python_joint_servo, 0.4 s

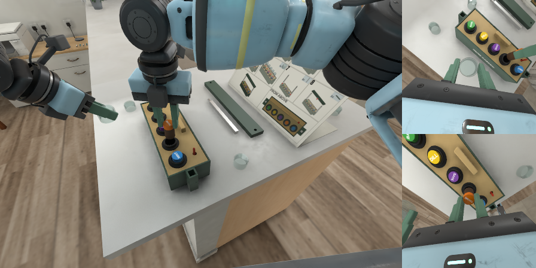R joints 130 5 -94 81 106 -89 86, 487 41 1062, 1 2 -100, -19 -98 -2, 24. L joints 123 58 -87 117 87 -63 21, 526 192 1075, 44 -38 -81, -65 -76 0, 41. Torso joints 433. Base. Head -6 47. Camera 179 -8 1343, 68 -7 -73, -10 -100 0
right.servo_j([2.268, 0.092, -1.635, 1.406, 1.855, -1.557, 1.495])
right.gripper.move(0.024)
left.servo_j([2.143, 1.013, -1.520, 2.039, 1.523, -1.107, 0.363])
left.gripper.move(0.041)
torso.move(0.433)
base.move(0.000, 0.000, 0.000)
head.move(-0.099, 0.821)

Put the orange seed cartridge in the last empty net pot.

right.servo_j([2.258, 0.082, -1.649, 1.423, 1.836, -1.550, 1.517])
right.gripper.move(0.000)
left.gripper.move(0.031)
